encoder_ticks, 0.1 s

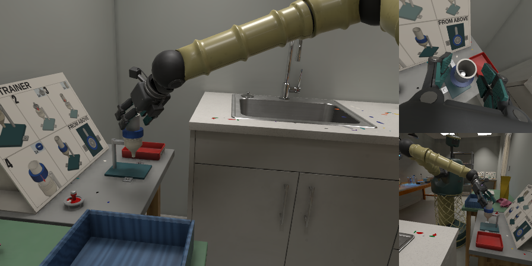R joints 125 52 43 109 -128 -48 -96, 875 -356 173, 74 -11 -67, -16 -99 0, 66. Torso joints 579. Camera 215 171 404, 59 -74 -31, -77 -63 4
3475,2642,2538,3283,595,1498,952,66,579

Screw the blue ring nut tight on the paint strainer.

3490,2618,2521,3236,763,1525,786,82,581
